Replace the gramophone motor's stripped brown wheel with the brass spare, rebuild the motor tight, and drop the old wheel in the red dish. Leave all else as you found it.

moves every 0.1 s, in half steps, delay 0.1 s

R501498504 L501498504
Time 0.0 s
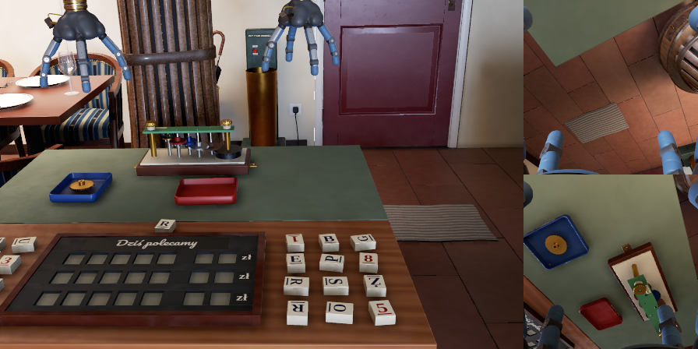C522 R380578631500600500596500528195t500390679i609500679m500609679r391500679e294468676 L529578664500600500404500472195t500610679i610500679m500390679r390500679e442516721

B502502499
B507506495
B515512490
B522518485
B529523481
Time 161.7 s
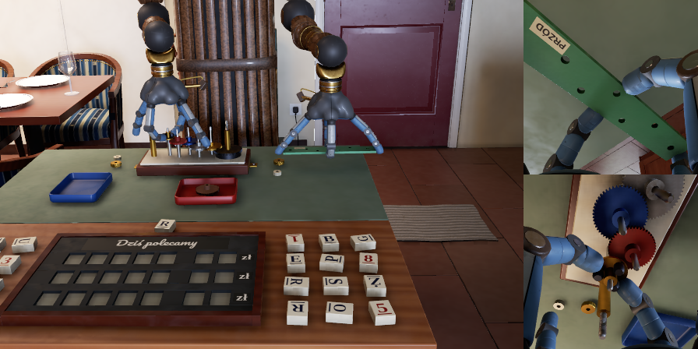C522 R433622628500600500448500414028t500476663i633500669m500523663r378500674e411551730 L545632615500600500505500600035t500530663i639500664m500475662r363500664e530550718

hold
R499500503t500502499m500498499
R499500503500498500500t500500499m500499500
R499500503500500500500t500499500m500501500
Rt500498500m500502500
Rt500497500m500503500
R500500500500498500500t500497500m500504500
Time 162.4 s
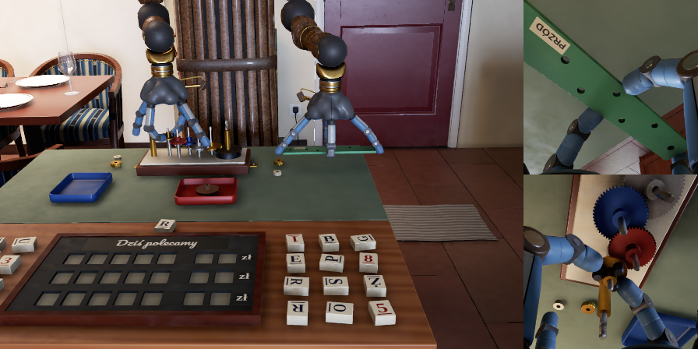C522 R433622628500600500448500414030t500475663i633500669m500524663r378500674e411551731 L545632615500600500505500600035t500530663i639500664m500475662r363500664e530550718

R500500500500500500500t500492501i505500496m500509500r490500494
R499496503t500494500i507500495r483500490 L496494501
R499480503r481500487 L478478503
R499464503r486500490 L456458508
R499452503i507500494r491500493 L436440510
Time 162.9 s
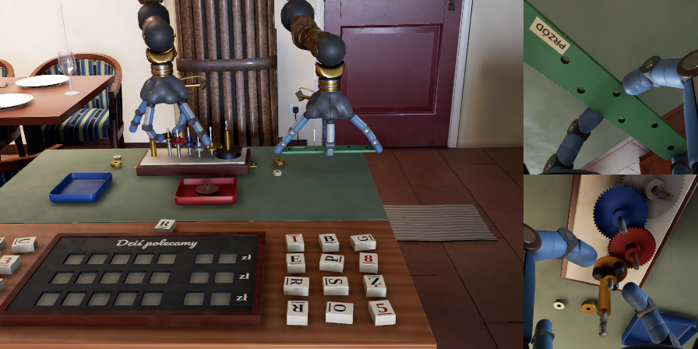C522 R433621628500600500448500414047t500467663i637500665m500533663r364500666e411551730 L543631615500600500505500600035t500530663i639500664m500475662r363500664e530551718

R495450504500496500500i507500494r494500495 L423432510
R470454510500478500500 L417430510
R440462517500458500500i503500497 L413434511503500501500
R421478521500448500500r497500497 L407442511
R411494524502444499500i501500499 L401454511
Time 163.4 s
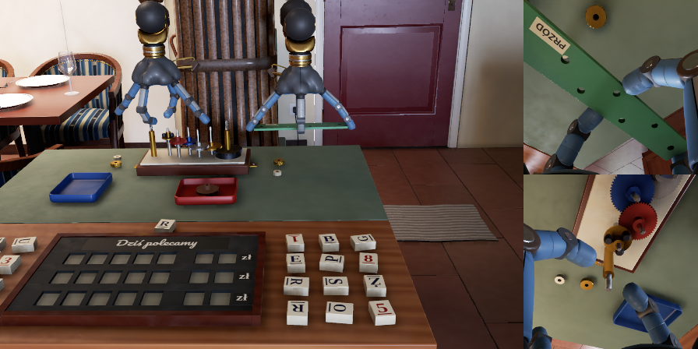C522 R426609630500600499463499407047t500467663i645500659m500534663r357500661e411551733 L523614618500600500505500600035t500530663i639500664m500475662r363500664e528551722

R402502527501442502500 L397468512503502501500
R396506529501438502500 L393480513
R394508530501436502500 L394490515
R395508532501434502500r496500496 L393496513
R397510531501434502500 L393494513
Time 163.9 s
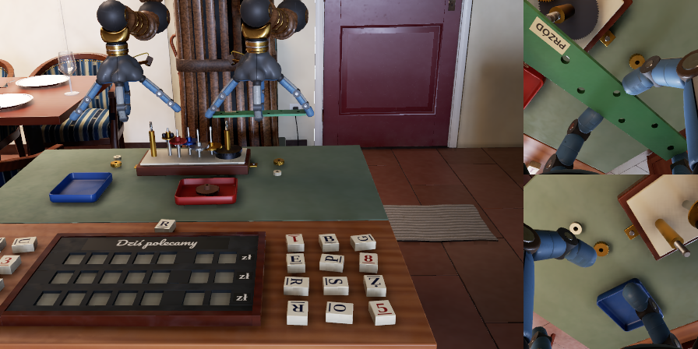C522 R400609637501600500520500402047t500467663i646500657m500534663r357500660e410551740 L495606621500600501506499600035t500530663i639500664m500475662r363500664e525551719

R396512529501436502500 L393492513
R396514529501436502500r497500497 L395490513501502504500
R400512528499436503500 L397488514
R416510525499448503500r497500497 L406488514
R439508520501462502500 L414492513
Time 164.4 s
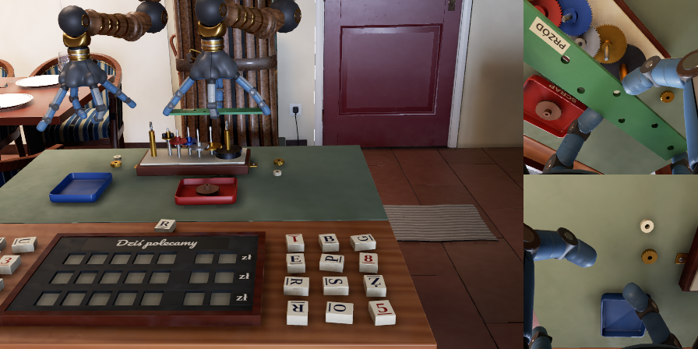C522 R371613645501600500573499432047t500467663i646500657m500534663r357500661e408550742 L465605624499600502506498600035t500530663i639500664m500475662r363500664e518549712

R468502510501478502500 L427506509
Rr497500497 L446520507
L472522505
L493518504
Rr497500497 L501510504
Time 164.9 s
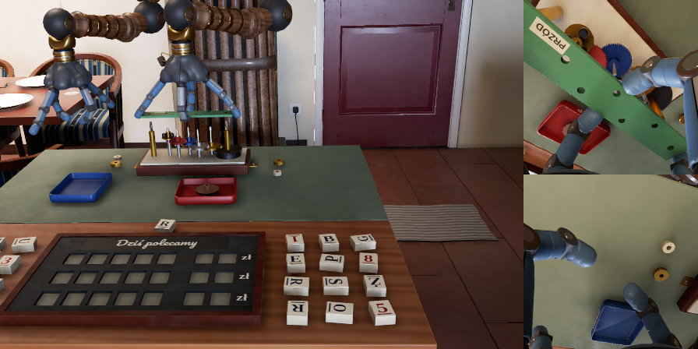C522 R362614647500600500584500447048t500467663i646500657m500534663r358500662e407550741 L448608626500600502506498600035t500530663i639500664m500475662r363500664e512547707

L503502503
Rr497500497
Rr497500497
Rr497500497
Rr494500494 L503498501
L504498501
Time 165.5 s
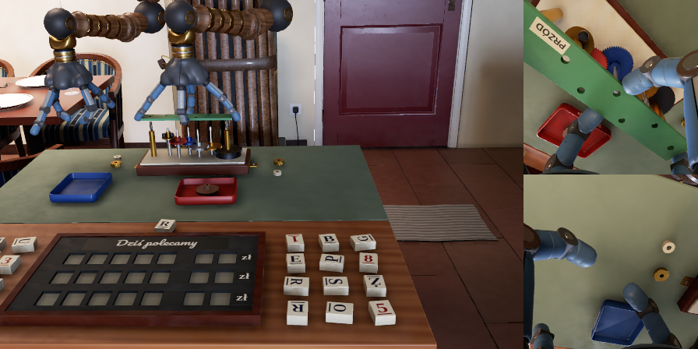C522 R362614647500600500584500446048t500467663i646500657m500534663r361500664e407550741 L448609626499600502506498600035t500530663i639500664m500475662r363500664e512547707

R505498503 L505498503
hold
R503498501
L503498501
hold
hold
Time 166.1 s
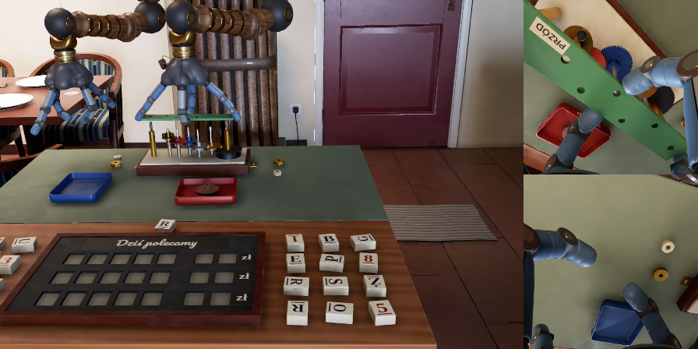C522 R363614647500600500584500446048t500467663i646500657m500534663r360500663e407550741 L448609626499600502506498600035t500530663i639500664m500475662r363500664e513548707

L501500502500498500500
L501504502
L503508501500498500500
L503508501
L501508502
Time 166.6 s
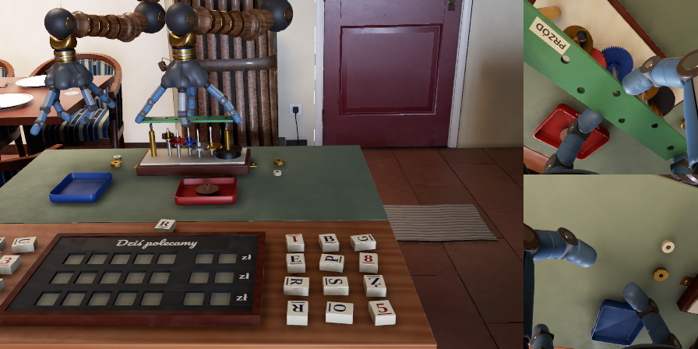C522 R363614647500600500584500446048t500467663i646500657m500534663r360500663e407550741 L448611626499600502505498600035t500530663i639500664m500475662r363500664e513548707

hold
hold
L503498501
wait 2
L503506503
L503514503
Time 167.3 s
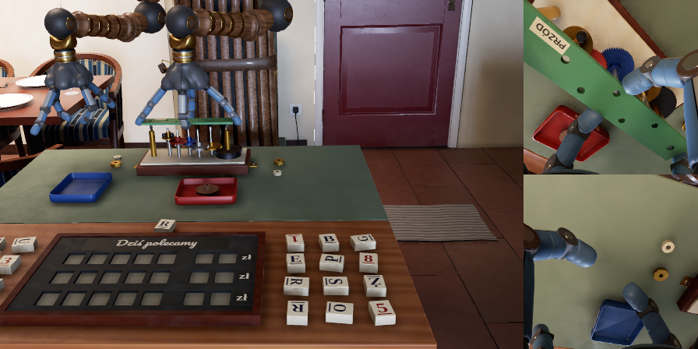C522 R363614647500600500584500446048t500467663i646500657m500534663r360500663e407550741 L448612626499600502505498600035t500530663i639500664m500475662r363500664e513548707

L501516502
L501514502
L501516502
L503516503
hold
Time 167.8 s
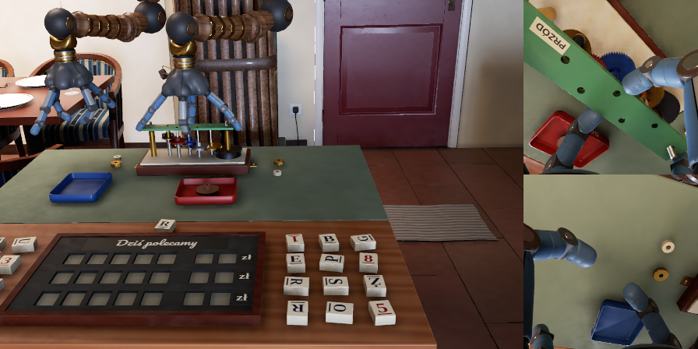C522 R363614647500600500584500446048t500467663i646500657m500534663r360500663e407550741 L448617626499600502505498600035t500530663i639500664m500475662r363500664e513548707

L503500501
hold
Lm501524483
Rt500502500m500497500 L503500503t500487492i494500504m501519488r506500504
Rt500504500m500495500 Lt500496497i498500502m500507496r502500501
L503500501500498500500t500501500i500500501m499500500r500501500
Rm500495500 Lt500501500m500499500r500500501
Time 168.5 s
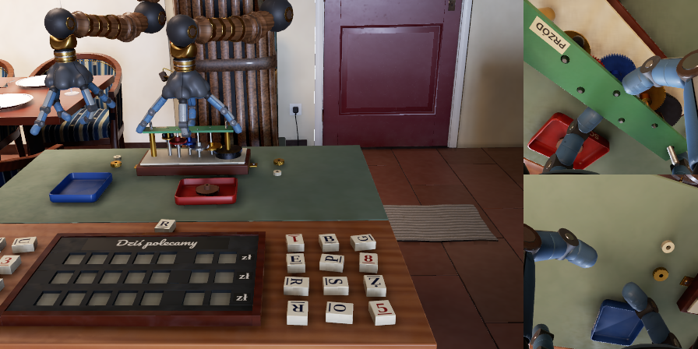C522 R363614647500600500584500446044t500468663i646500657m500532663r360500663e407550741 L448618626499600502505498600036t500530663i639500663m500475663r363500663e513548707

Rt500501500m500496500 L503500501500500500500t500502499i499500500m500499499r500500501
Rt500502500m500498499 Lt500502499i499500501m500498499r501500501
Rt500506498i497500503m500494496r496500497 Lt500504502i501500500m500493499r501500500
Rt500501500i499500500m500499500r494500495 Lt500504504i503500498m500492501r496500497
Rt500503498i498500502m500494497r496500497 L501498504t500502502i502500498m500494501r497500498
